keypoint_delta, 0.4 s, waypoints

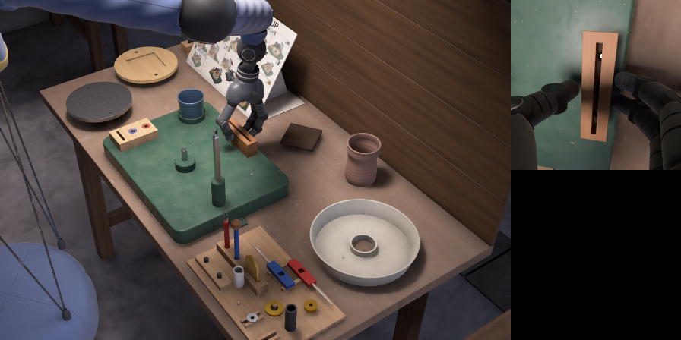R -50 1253 1619, -14 99 -6, 82 15 55, 41, tips 0 -32 176, 15 32 178, -15 32 178. Base. Camera 2106, 0 65 76, 100 0 0

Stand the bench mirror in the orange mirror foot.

R494465523506501503493499495t500504501i500495500m500495500 B500501500
